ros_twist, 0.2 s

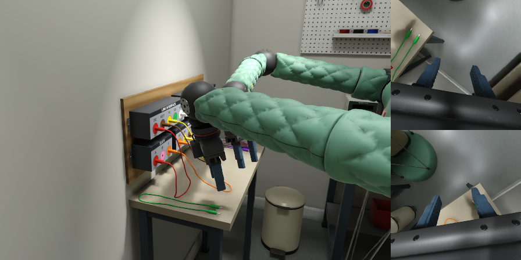R 564 298 962, -29 12 -95, 40 91 -1, 58. L 604 491 986, -20 -12 -97, -49 87 -1, 58. Base. Camera 424 1116 1321, 34 -89 -30, -93 -36 1

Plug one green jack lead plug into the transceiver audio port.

right_twist: {linear: {x: 0.026, y: 0.062, z: -0.258}, angular: {x: -0.03, y: -0.04, z: 1.16}}
right_gripper: {position: 0.058}
left_twist: {linear: {x: 0.017, y: 0.053, z: -0.218}, angular: {x: 0.15, y: -0.29, z: -1.22}}
left_gripper: {position: 0.058}
cmd_vel: {linear: {x: 0.000, y: 0.000}, angular: {z: 0.00}}
